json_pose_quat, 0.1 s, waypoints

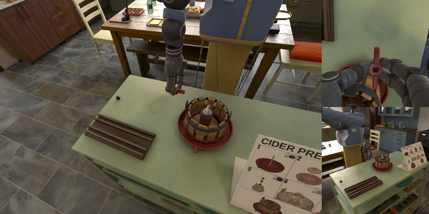R 673 -141 161, 1 0 -100, -100 -6 -1, 16, tips 0 -22 176, 15 16 178, -15 17 178. Camera 1145 64 652, -55 -34 -77, -43 90 -9
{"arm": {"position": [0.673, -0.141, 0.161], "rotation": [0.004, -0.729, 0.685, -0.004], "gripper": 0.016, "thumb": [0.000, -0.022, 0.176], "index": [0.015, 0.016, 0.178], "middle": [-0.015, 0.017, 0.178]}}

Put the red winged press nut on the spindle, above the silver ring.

{"arm": {"position": [0.686, -0.099, 0.195], "rotation": [0.006, -0.850, 0.526, -0.002], "gripper": 0.002, "thumb": [0.000, 0.000, 0.166], "index": [0.015, -0.001, 0.170], "middle": [-0.015, -0.001, 0.170]}}
